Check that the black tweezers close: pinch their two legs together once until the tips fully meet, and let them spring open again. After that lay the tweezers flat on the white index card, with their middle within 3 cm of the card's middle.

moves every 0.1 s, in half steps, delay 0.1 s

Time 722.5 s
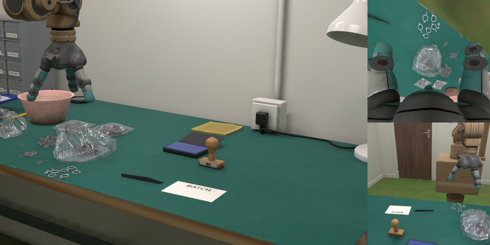C514 R428564596500600500418500557133t500420620i570540620m430540620e383452523

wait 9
R502500498
R517506491497500494500t500504500i497498500m503498500
R533514482494498487500t500507500i494496500m506496500
R545522476490496479500t500510500i491495500m509495500
R550528473487494474500t500511499i491495499m509495499
R548534475485492470500t500511499i491495499m509495499
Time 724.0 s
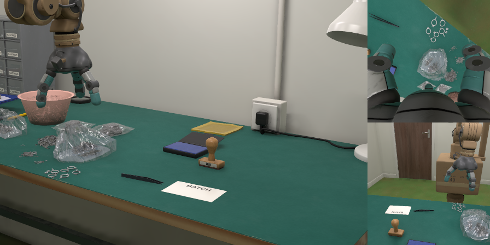C514 R436568592511599495417512555123t500428620i562536620m438536620e385454525

R547536478482490469500t500511499i491495499m509495499
R543536478482488469500t500511500i491495500m509495500
R539540479483490471500t500511500i490494500m510494500
R537544479481490473500t500512500i489494500m511494500
R537548479481492473500t500512499i490494500m510494500
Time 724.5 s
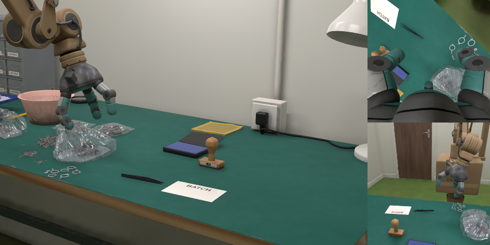C514 R448578586537591483420541543092t500444619i549528620m451528620e389461533

R531544482486494478500t500512496i490494497m510494497
R524536488491496485500t500512494i490494495m510494495
R513520494495498493500t500511493i490494493m510494493
Rt500511493i490494492m510494492
Rt500511495i490494494m510494494
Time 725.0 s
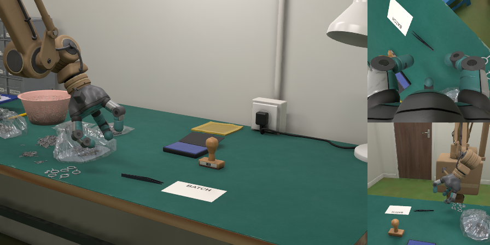C514 R454587583550583476425556535058t500462613i535520614m465520614e392469539

Rt500511497i490494496m510494496
R500500500t500506499i490494498m510494498
Rt500505500i495497499m505497499
R507504495t500502500
R523514490t500504498i496498497m504498497
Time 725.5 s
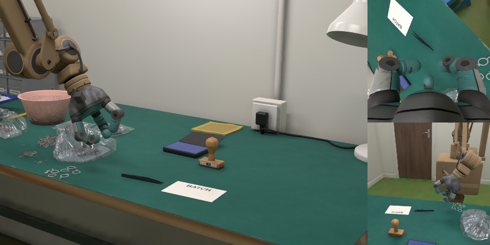C514 R454587583550583476425556535033t500473609i523513610m477513610e393469539

R538524483t500501500i499499500m501499500
R549530479500498500500t500502499i497498499m503498499
R556536474498496500500t500505497i493496496m507496496
R564542471498496500500t500500501i500500501m500500501
R564544473
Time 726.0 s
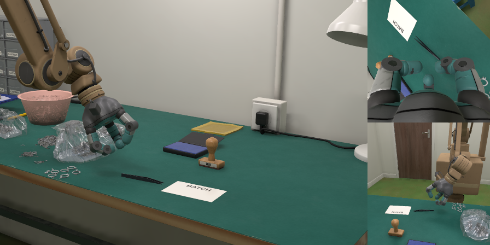C514 R464594578550583476424556534026t500476608i520512608m480512608e399474539

R559544476
R545542480
R532538484502502498500
R519530491
R507522495502502500500
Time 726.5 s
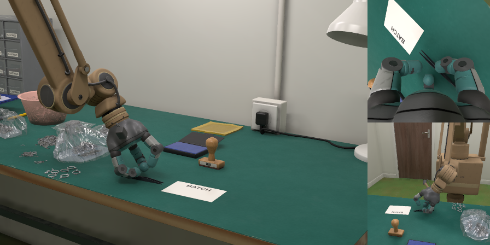C514 R479606572551583477424556534028t500476610i521512609m479512609e410486539

R502514500
R500510500
hold
hold
R500506500t500504500i498499501m502499501
R498502498t500505500i496498502m504498502
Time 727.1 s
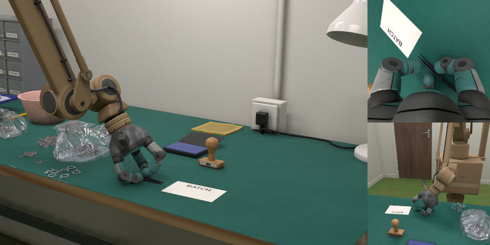C514 R479607572550583477424555535027t500476610i520512609m479512609e411486539

Rt500505500
R498502500t500505500i495497503m505497503
R498504502t500505500i494497501m506497501
Rt500505499m505497500
R498504500t500505500i496498499m504498499
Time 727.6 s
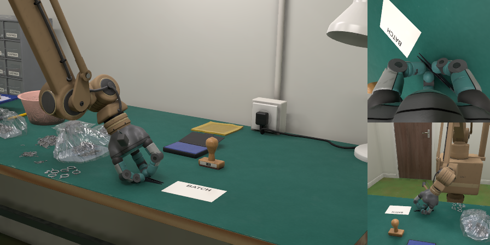C514 R479608572551583477424556535012t500484610i514508612m486508612e410487539

R496504501t500505500m503498499
Rt500505500m503498499
R496504503t500505499i501501501m499500501
Rt500505498
Rt500501499i499499499m501499499
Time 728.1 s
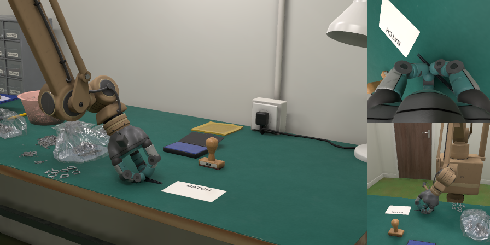C514 R478608572551583477425556535004t500490609i512507611m489507611e410487539

Rt500501498i497498497m504498497
Rt500502497i495497496m505497495
R500502500i495497496
R500502500t500501500i498499499m502499498
hold
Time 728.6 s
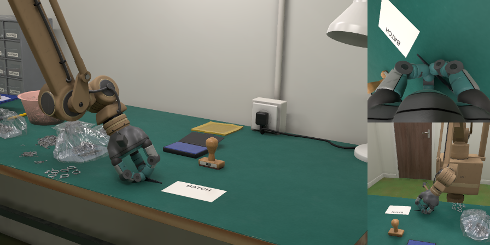C514 R478608572551583477424556535002t500491608i511506610m489506610e410487540

hold
R500500500
R500498500t500498500i500500499m500500499
R502496500t500492501i505503499m496503499
R504494499t500487502i509505499m491505499
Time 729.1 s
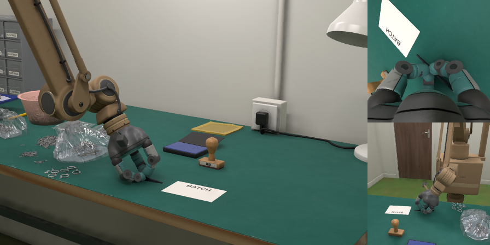C514 R478608572551583477424556535005t500489609i512507610m488507610e410487539

R504494497t500487501i509505500m491505500
R504494497i507504500m492504500
hold
Rm498501500
hold
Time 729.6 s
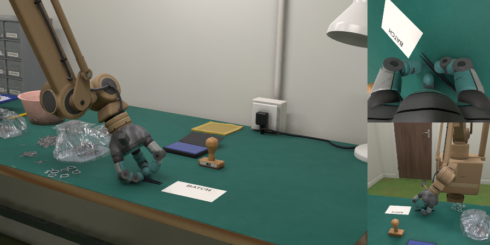C514 R479607572551583477425556535027t500476610i521512610m479512609e411486539

hold
R485500507500502500500
R472500513
R460500517500504500500
R458500517500506500500t500502500i498499500m501499500
R464500514500506500500t500506499i495497502m505497502
